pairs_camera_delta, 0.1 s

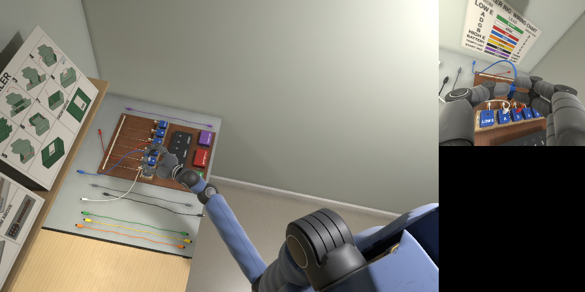R -326 38 1547, -79 -37 49, 47 -88 10, 6, tips 0 -15 158, 15 13 159, -15 14 160. Base. Camera 1557, 12 -54 -83

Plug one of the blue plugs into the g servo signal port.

position x=+8 y=-47 z=+40 rotation rx=+4.3 ry=-10.0 rz=+1.0 grip=-6 thumb thumb_x=+0 thumb_y=+3 thumb_z=-2 index index_x=+0 index_y=-2 index_z=-1 middle middle_x=+0 middle_y=-3 middle_z=-2 | base forward=+0 left=+0 turn_left=+0.0
